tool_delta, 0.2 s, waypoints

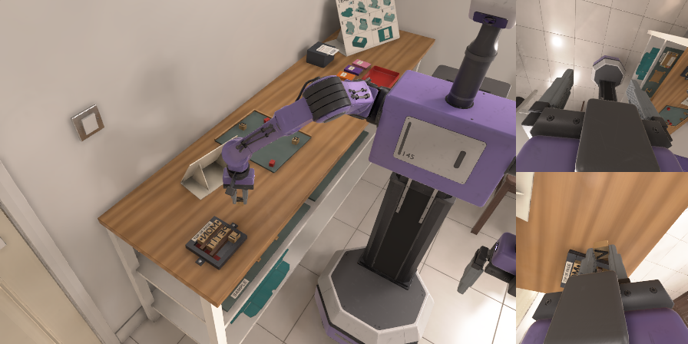R -59 945 822, 0 100 0, 100 0 -5, 24. L 380 563 279, 0 100 0, -82 0 57, 94. Base. Camera 1033, 0 71 71, 100 0 0

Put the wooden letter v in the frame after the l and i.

R421481501501499539495 L500500500 B500500500
